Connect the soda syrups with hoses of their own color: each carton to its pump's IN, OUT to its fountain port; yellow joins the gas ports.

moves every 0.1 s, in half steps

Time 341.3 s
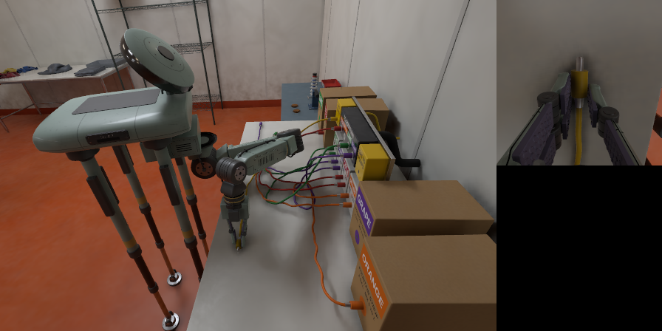C534 R478664388499598482400500505017e531624470

hold
hold
hold
hold
hold
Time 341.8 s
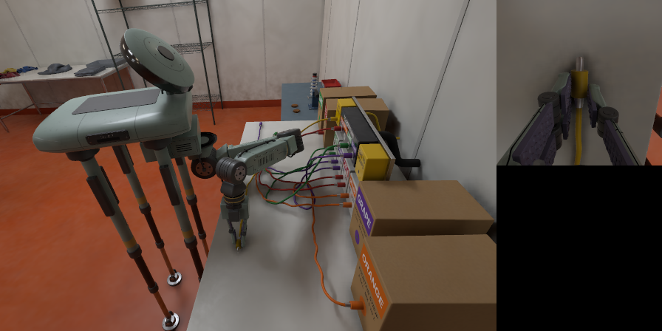C534 R478664388499598482400500505016e531624470

R500498500
R500478500500494500500
R502456500500488500500
R508440501500478500500
R515438504500468500500
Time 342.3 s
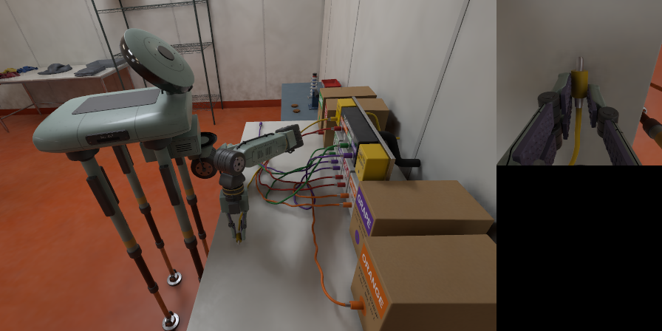C534 R479655389501598482400500494016e530619470

R523438507500462500500
R529440509500462500500e484452522
R537440510500460500500e483452526
R542444511500462500500e483458526
R548446515500460500500
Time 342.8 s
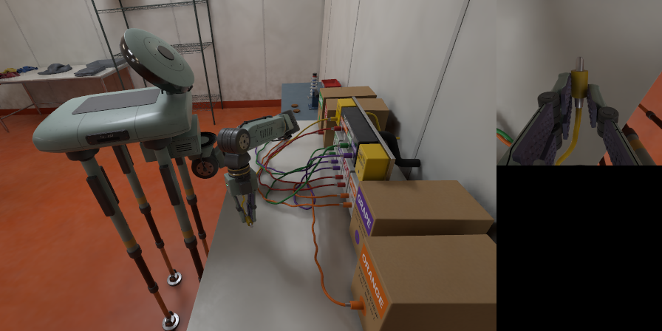C534 R488640391507598483408500460016e526608476

R552452516502462500500
R558456517502462500500
R565460519500460500500
R569468520500460498500
R573472522500462498500
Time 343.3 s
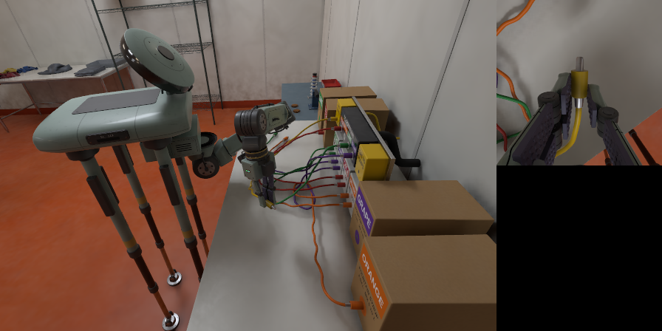C534 R504629396512598487428500431016e523602484

R577474523500462498500
R581476525500460500500e485482528
R585476524500460500500
R587474524500462500500
R594474525500462498500
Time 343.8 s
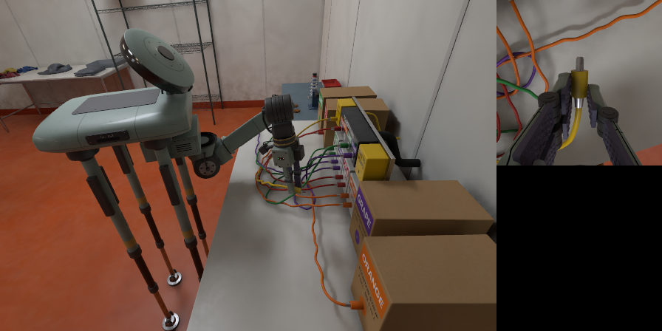C534 R526623402515598492455499411016e520599490

R598472529502462498500
R600472529502462498500e488482503
R604470530500464498500e490482497
R601476525500472498500e495490491
R597484519500478498500e502496482
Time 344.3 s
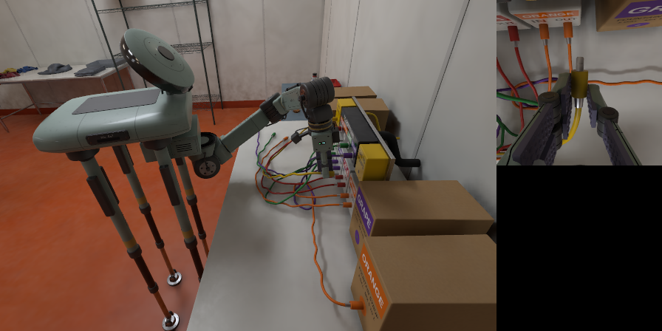C534 R552616410517599497483500401016e518595490

R580496509500486498500e505500477
R561504501500492498500e506504481
R532504496
hold
R500500500
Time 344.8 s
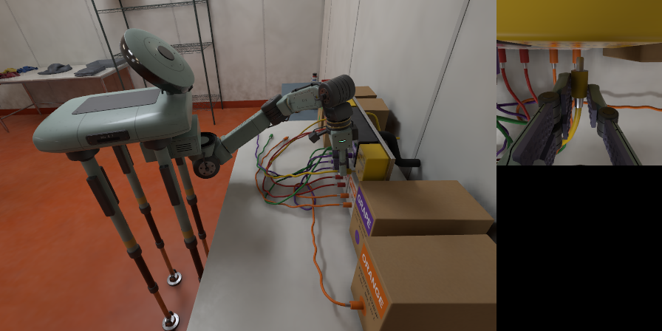C534 R562616410518598498489500401016e519596486

hold
hold
R506500497
R514500496
R522502495
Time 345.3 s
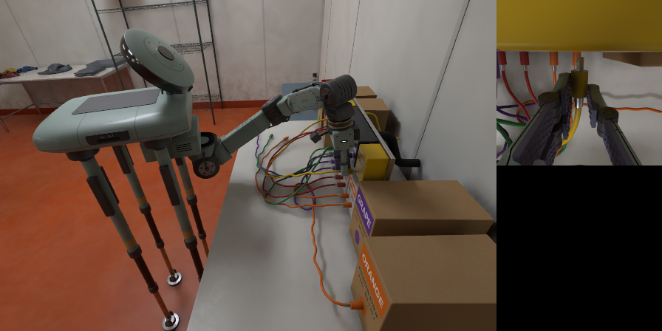C534 R564616410518598498489500401016e520596486

R526502497500500498500
R526500497500498496500
R526500499499498494500
R530500499499500492500
R536500500499500490500
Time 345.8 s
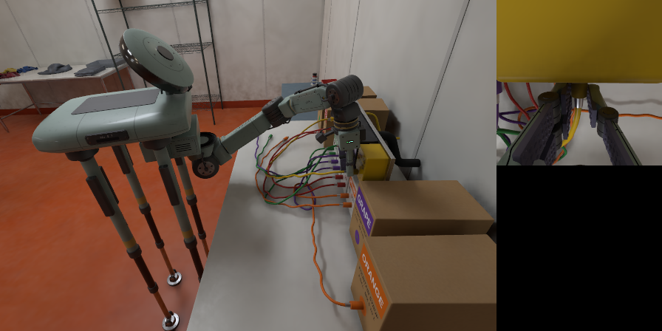C534 R568617410519598498488501401016e520597483

R536500500497498488500
hold
R528502501
hold
R518502500500498496500
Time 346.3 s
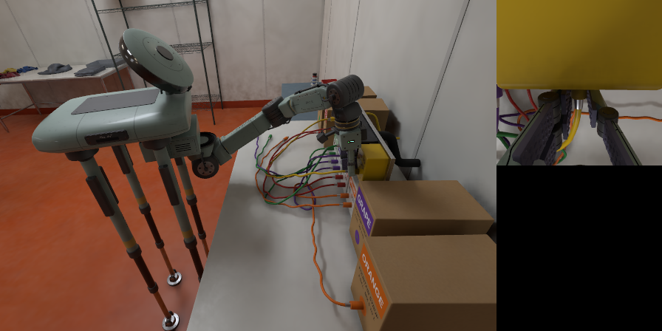C534 R569617410519598498488500401016e520597483

R506500499500498500500
R500500500500500500500
R496500500498500502500
hold
hold
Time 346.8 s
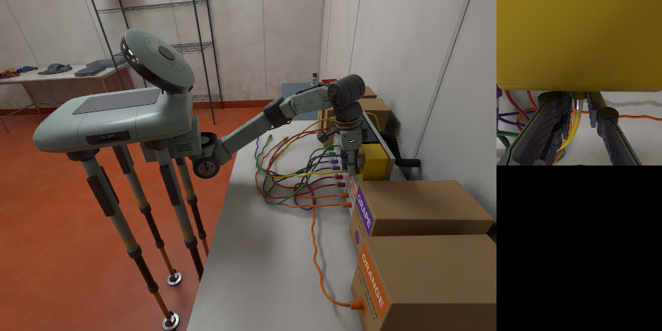C534 R569616410518598498489500401016e521597483

R498500500500500502512
R500500500
hold
R500498502
R487482506500498500500e489484507
